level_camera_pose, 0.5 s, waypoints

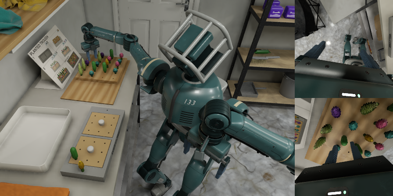R -361 816 1342, 0 100 0, 78 -1 63, 40. L 182 608 397, 0 100 0, -70 0 71, 110. Base. Camera 960, 1 66 75, 100 -2 0
R410704585500600500578499563040 L545652349500600500430500571110 B500500500

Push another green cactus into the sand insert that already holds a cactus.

R410720585
